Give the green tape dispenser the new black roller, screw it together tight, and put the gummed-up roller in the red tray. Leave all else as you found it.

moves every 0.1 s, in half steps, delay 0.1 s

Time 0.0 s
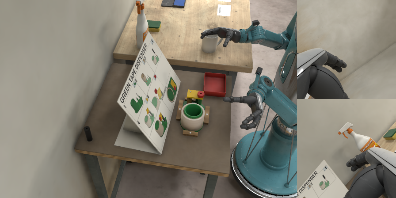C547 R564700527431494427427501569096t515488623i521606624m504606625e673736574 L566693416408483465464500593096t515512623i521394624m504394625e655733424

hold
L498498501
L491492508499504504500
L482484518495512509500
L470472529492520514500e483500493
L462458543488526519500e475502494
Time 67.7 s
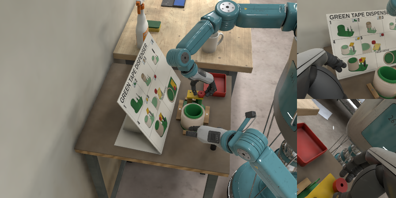C547 R546722467500600500598500478036t515521624i524572625m506571625e569661517 L542705402511578561598500482096t515512623i521394624m504394625e611712339

R499500502500614500500t500500501e527492604
R500500500498614499500t500501500i500499500
R500498500498614501500i500499500e541482600
R500498500498614501500
R502498501498606501500e544458570
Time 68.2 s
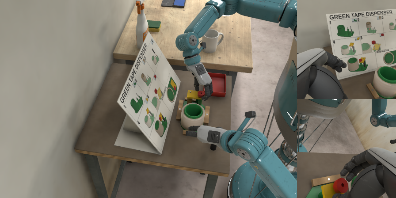C547 R546722467500600501531501405037t515521624i524573625m506572625e578657542 L542705402511578561598500482096t515512623i521394624m504394625e611712339

R500500500498596501500
R501500498498582501500e524430518
R501500498498564499500
R501498498498550499500
R502500501500546500500e504446478
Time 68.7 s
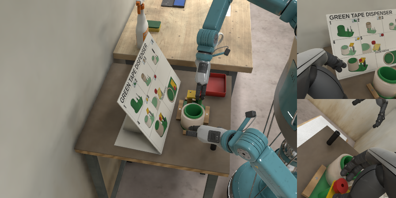C547 R546722467500600500463500407037t515520624i524573626m506572625e583641546 L542705402511578561598500482096t515512623i521394624m504394625e612711339

R502500501500546500500e504466487
R502500501501552498500
R500500500500560500500
R498498499499566502500
R496498499498574501500
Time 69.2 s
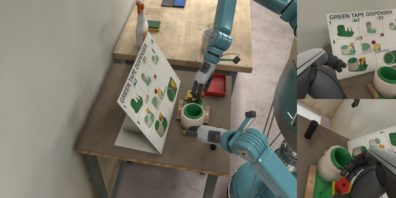C547 R546722467500600501423501436037t515520624i524573626m506572625e583641545 L543705402511578561598500482096t515512623i521394624m504394625e611712339

R498498499498590499500
R498500499500606500500e460514438
R499500498500612500500e456504411
R501500498502614501500
R500502500502614501500e464514397
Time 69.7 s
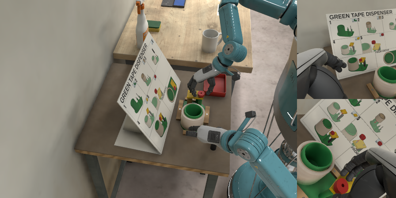C547 R546722467500600499403501523037t515520624i524573626m506572625e574645529 L542705402511578561598500482096t515512623i521394624m504394625e611712339

R502504501502606501500
R502504499502576501500
R502504499502546499500
R502502501501520498500
hold
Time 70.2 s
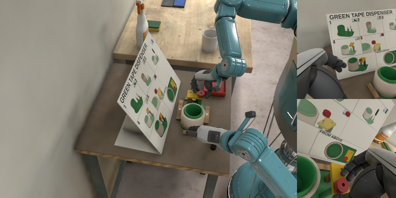C547 R546722467500600500433500574037t515520624i524573626m506572625e570649516 L542705402511578561598500482096t515512623i521394624m504394625e611711339

R500500500500500500500
hold
Rt500503500i500496500m500497500
Rt500504500i500494500m500496500
Rt500504500i500494500m500496500
Rt500504500i500494500m500495500
Rt500503500i500494500m500496500
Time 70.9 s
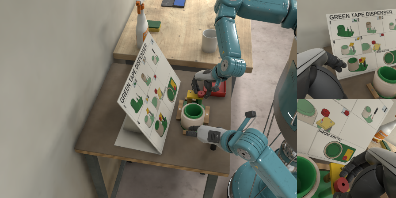C547 R546722467500600500433500574028t515524624i524567626m506568625e570649516 L542705402511578561598500482096t515512623i521394624m504394625e611711339

Rt500504500i500499499m500496500
Rt500504500m500501500
Rt500504499i499495499m500498499
Rt501510498i499490499m500494498
Rt501512497i498489498m500492498
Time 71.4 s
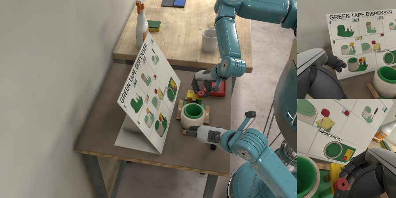C547 R546722467500600500433500574023t515527624i524565626m506566625e570649516 L542705402511578561598500482096t515512623i521394624m504394625e611711339

R500500500500496500500m500493498
R500500500500480500500t501514496i498490497m500493497
R499500502500458500500t501516495e508484530
R499500502500424500500t501517495i499489497m499493497
R500500500500400500500t501516495e524478578
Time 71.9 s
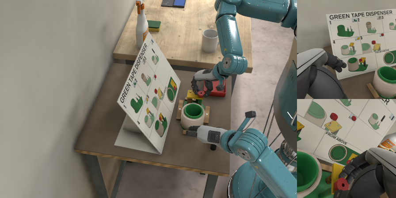C547 R546722467500600500413500550021t515528624i524564626m506564625e571647522 L542705402511578561598500482096t515512623i521394624m504394625e611711339

R500500500500388500500i498490497
R500500500500386500500t501517495i498489496m500493497e541488598
R500498500498386499500
R502500501499392498500
R499500502500410500500e530478538
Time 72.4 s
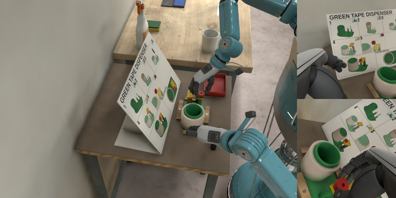C547 R546722467501600501412501453021t515528624i525563625m506564624e581644544 L542705402511578561598500482096t515512623i521394624m504394625e611711339

R500500500500426500500
R502500501499434498500e509450484
R499498502498442499500e504458480
R496498501499450502500e499500498
R496500499499454502500
